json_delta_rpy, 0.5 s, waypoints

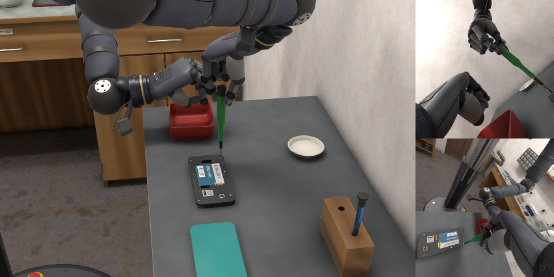R 476 -38 1021, -1 5 -100, -88 48 3, 1, tips 15 37 124, 15 62 125, 7 45 63, -10 43 56, -22 42 51. L 464 77 961, 83 26 -49, -51 2 -86, 0, tips 21 -44 81, 17 -48 124, 6 -44 74, -10 -40 66, -23 -38 60. Base. Camera 509 -868 1489, -6 83 -56, 100 7 -1

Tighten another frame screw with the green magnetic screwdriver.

{"right": {"position": {"x": -1.1, "y": -3.0, "z": -3.1}, "rotation": {"roll": 0.4, "pitch": 0.2, "yaw": -24.7}, "grip": 0.00, "thumb": {"thumb_x": 2.6, "thumb_y": 17.8, "thumb_z": -6.8}, "index": {"index_x": 3.0, "index_y": -18.9, "index_z": -7.0}, "middle": {"middle_x": 0.0, "middle_y": 0.1, "middle_z": 0.0}, "ring": {"ring_x": -0.2, "ring_y": -0.7, "ring_z": -0.4}, "little": {"little_x": 0.6, "little_y": -0.7, "little_z": 0.6}}, "left": {"position": {"x": 0.5, "y": 0.0, "z": -0.1}, "thumb": {"thumb_x": -0.1, "thumb_y": 0.1, "thumb_z": -0.1}, "index": {"index_x": -0.4, "index_y": 0.2, "index_z": 0.6}, "middle": {"middle_x": -0.1, "middle_y": -0.2, "middle_z": 0.7}, "ring": {"ring_x": 0.3, "ring_y": 0.1, "ring_z": -0.3}, "little": {"little_x": 0.0, "little_y": 0.0, "little_z": -0.1}}, "base": {"forward": 0.2, "left": -0.1, "turn_left": 0.0}}
